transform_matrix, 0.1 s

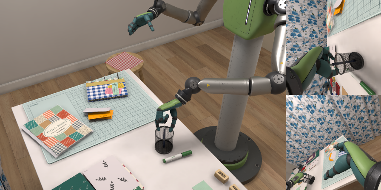R 513 -268 305, 46 84 -28, 87 -49 -2, 96, tips 15 -12 123, 21 106 124, 4 106 125, -13 107 122, -28 104 102. L 696 252 117, 40 50 -77, -78 63 0, 21, tips 15 -22 124, 15 -72 126, 6 -44 74, -10 -40 66, -22 -39 59. Camera 1246 1054 1092, -38 -68 -63, -87 49 -1
right matrix: 0.151 0.874 0.462 0.513 0.236 -0.485 0.842 -0.268 0.960 -0.018 -0.280 0.305; gripper: 0.096; thumb: 0.015 -0.012 0.123; index: 0.021 0.106 0.124; middle: 0.004 0.106 0.125; ring: -0.013 0.107 0.122; little: -0.028 0.104 0.102
left matrix: -0.484 -0.779 0.399 0.696 -0.599 0.628 0.497 0.252 -0.638 0.001 -0.770 0.117; gripper: 0.021; thumb: 0.015 -0.022 0.124; index: 0.015 -0.072 0.126; middle: 0.006 -0.044 0.074; ring: -0.010 -0.040 0.066; little: -0.022 -0.039 0.059

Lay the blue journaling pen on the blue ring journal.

left matrix: -0.484 -0.779 0.400 0.695 -0.599 0.628 0.497 0.252 -0.638 0.001 -0.770 0.117; gripper: 0.019; thumb: 0.015 -0.024 0.124; index: 0.015 -0.069 0.126; ring: -0.010 -0.040 0.065; little: -0.021 -0.039 0.060
